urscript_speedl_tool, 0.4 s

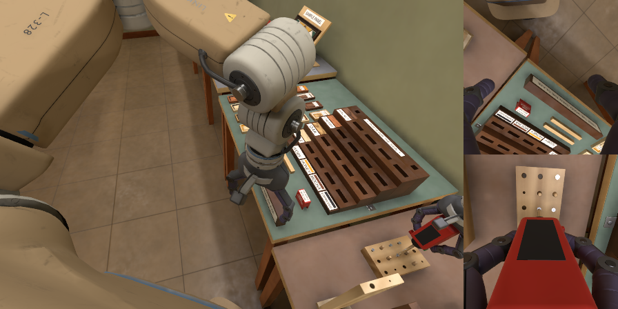R 479 547 217, -2 100 1, -25 -2 97, 34, tips 0 -27 145, 0 24 146. L 53 418 237, 1 100 -1, -84 1 54, 101, tips 0 59 146, 0 -59 146. Base. Camera 715, 0 74 67, 100 0 0

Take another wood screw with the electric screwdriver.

speedl(in_tool([0.000, 0.001, -0.009, 0.00, 0.00, 0.00]), a=5) # right
rq_move(216) # right
set_thumb([0.000, 0.000, 0.000]) # right
set_index([0.000, 0.000, 0.000]) # right
speedl(in_tool([0.000, 0.000, 0.000, 0.00, 0.00, 0.00]), a=5) # left
rq_move(49) # left
set_thumb([0.000, 0.000, 0.000]) # left
set_index([0.000, 0.000, 0.000]) # left
set_base([0.000, 0.000, 0.000])
